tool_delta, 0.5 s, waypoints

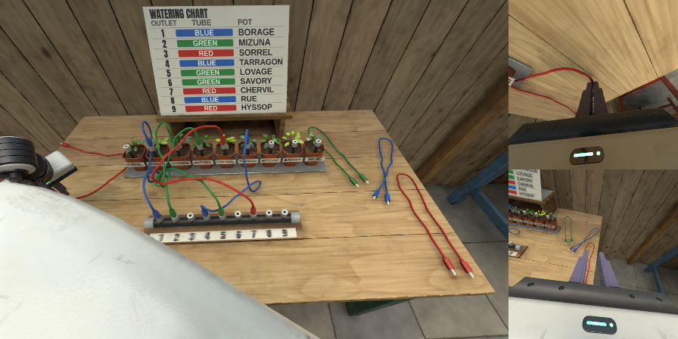R 539 284 148, -8 56 83, 100 0 10, 24. L -549 504 333, -42 87 27, -54 0 -84, 4. Base. Head 28 50. Camera 570, 0 77 64, 100 0 0

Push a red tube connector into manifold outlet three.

R503498504501500499500 L506457497504500506496 B493500533 E499500
